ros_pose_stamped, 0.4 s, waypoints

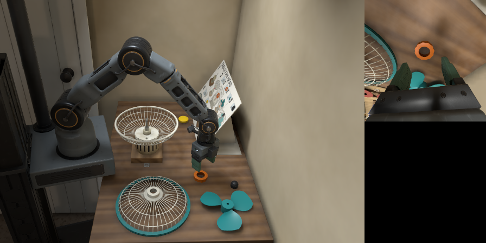R 507 -172 83, -1 0 -100, 91 41 -1, 68. Base. Camera 96 -1012 901, 29 77 -56, 95 -32 5
pose: {position: {x: 0.5065, y: -0.1718, z: 0.0834}, orientation: {x: -0.543, y: -0.840, z: 0.003, w: 0.002}}
gripper: {position: 0.0679}
base: {forward: 0.0000, left: 0.0000, turn_left: 0.000}

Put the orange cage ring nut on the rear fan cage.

pose: {position: {x: 0.5090, y: -0.1780, z: 0.0633}, orientation: {x: -0.544, y: -0.839, z: 0.003, w: 0.000}}
